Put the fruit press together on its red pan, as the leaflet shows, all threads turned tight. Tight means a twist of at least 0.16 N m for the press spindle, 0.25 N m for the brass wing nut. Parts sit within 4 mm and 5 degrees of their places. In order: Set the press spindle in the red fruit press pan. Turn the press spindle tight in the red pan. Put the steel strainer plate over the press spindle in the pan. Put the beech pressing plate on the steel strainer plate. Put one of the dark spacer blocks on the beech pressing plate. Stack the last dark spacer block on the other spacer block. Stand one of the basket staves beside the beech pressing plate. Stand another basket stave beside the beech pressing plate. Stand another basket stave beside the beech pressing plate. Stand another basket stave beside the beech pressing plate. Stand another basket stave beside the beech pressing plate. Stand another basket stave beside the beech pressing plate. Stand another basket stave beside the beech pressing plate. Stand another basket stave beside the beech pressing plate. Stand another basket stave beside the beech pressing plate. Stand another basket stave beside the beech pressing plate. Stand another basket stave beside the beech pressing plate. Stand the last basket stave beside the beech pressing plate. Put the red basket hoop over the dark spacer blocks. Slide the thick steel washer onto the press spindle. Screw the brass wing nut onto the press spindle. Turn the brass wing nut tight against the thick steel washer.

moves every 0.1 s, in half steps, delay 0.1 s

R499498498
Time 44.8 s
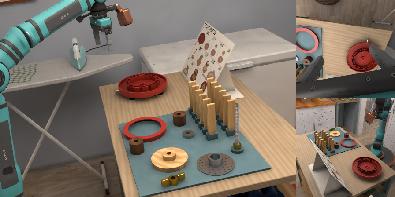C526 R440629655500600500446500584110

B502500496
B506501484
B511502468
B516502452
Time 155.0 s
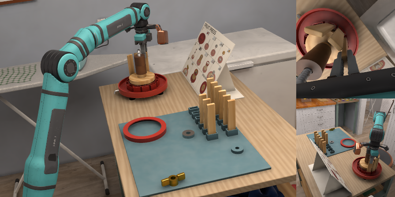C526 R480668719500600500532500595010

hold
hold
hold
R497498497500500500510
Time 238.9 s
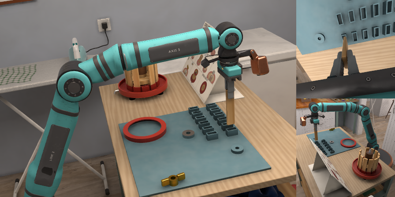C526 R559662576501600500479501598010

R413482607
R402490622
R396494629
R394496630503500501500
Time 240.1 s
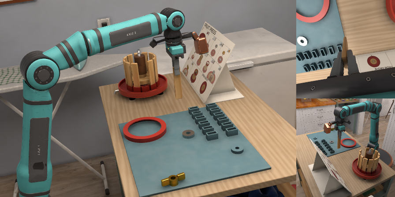C526 R513658635501600500479500598010

R394494628
R394494628501502502500
R395496627
R399496626
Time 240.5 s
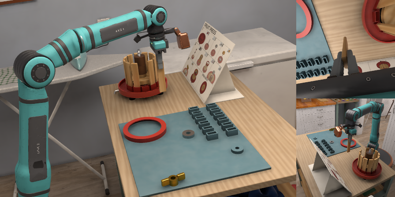C526 R496658656501600500480500598010

R405496619
R420498604
R438502585
R460506565
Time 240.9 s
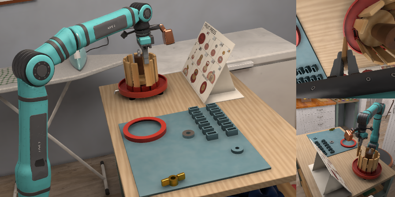C526 R481658675501600499480501598010

R477508549
R488506529
hold
hold
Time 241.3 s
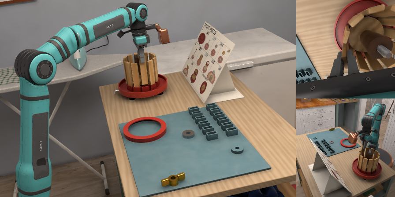C526 R478659683500600500480500598010

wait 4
R500496496
hold
hold
hold
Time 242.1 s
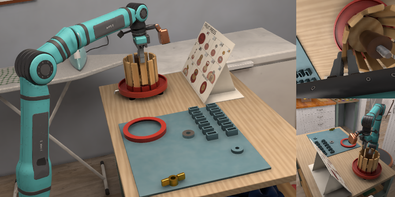C526 R478660683500600500480500598010

R497498497
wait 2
R497502497
R497508497
R498514496
R499516498
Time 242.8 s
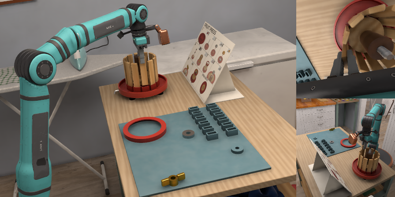C526 R477661683500600500480500598010

R499522498
R497528499
R497532497
R497530497
